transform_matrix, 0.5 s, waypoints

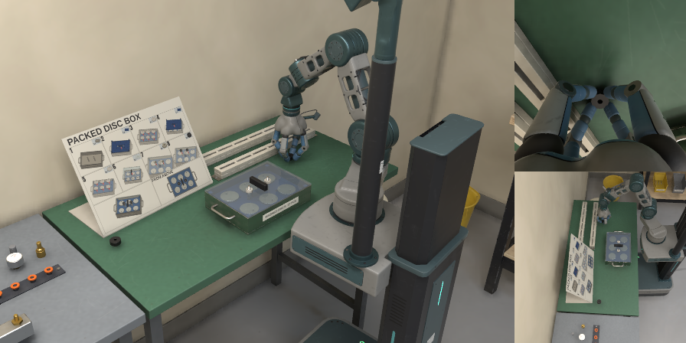R 471 -203 21, 0 0 -100, -28 96 0, 25, tips 0 -22 157, 22 0 157, 0 22 157, -23 0 157. Base. Camera -650 1221 1022, 57 -64 -51, -74 -67 0
matrix: -0.960 -0.281 -0.002 0.471 -0.281 0.960 0.003 -0.203 0.001 0.003 -1.000 0.021; gripper: 0.025; thumb: 0.000 -0.022 0.157; index: 0.022 0.000 0.157; middle: 0.000 0.022 0.157; ring: -0.023 0.000 0.157
base: 0.000 0.000 0.000

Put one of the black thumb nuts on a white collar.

matrix: -0.957 -0.290 -0.003 0.469 -0.290 0.957 0.003 -0.198 0.002 0.004 -1.000 0.057; gripper: 0.011; thumb: 0.000 -0.011 0.152; index: 0.005 0.000 0.149; middle: 0.000 0.006 0.149; ring: -0.007 0.000 0.150
